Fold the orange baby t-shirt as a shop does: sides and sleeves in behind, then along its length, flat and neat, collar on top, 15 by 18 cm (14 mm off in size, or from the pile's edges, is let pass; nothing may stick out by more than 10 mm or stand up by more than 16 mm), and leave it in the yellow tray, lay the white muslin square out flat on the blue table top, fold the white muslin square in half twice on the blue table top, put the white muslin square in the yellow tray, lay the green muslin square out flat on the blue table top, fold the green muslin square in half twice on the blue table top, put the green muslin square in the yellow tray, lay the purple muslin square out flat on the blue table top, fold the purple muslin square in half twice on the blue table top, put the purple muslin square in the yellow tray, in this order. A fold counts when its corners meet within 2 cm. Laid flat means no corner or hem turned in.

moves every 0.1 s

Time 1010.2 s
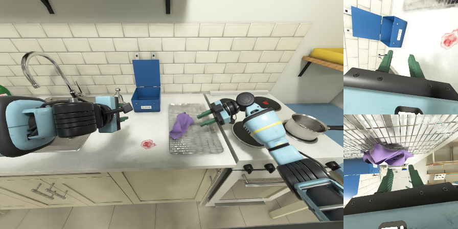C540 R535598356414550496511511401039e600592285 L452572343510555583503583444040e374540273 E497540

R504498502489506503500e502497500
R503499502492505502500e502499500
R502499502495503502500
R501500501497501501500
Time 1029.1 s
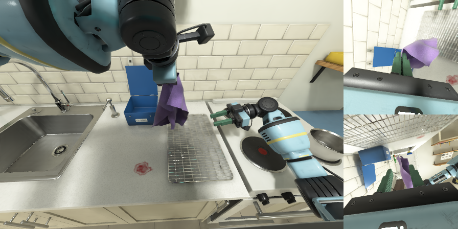C540 R546588345405531496504500400041e609596275 L500533340513563576503577436002e416507289 E497540

hold
L500500500
hold
hold
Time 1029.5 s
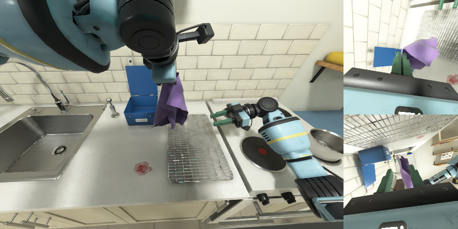C540 R546588345405531496504500400041e609596275 L500532340514563576503577436002e416506289 E497540

hold
hold
hold
hold
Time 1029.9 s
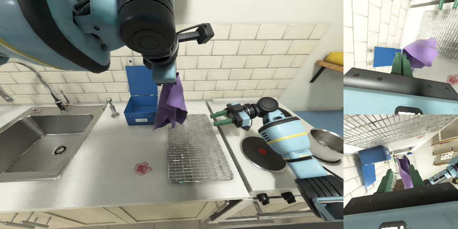C540 R546588345405531496504500400041e609596275 L500532340514563576503577436002e416506289 E497540

hold
hold
hold
hold
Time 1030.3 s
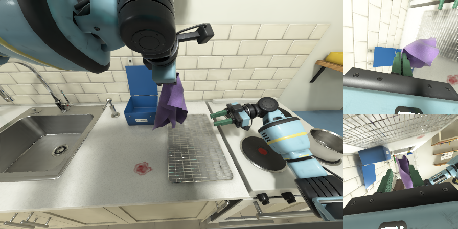C540 R546588345405531496504500400041e609596275 L500532340514563576503577436002e416506289 E497540

hold
hold
hold
hold
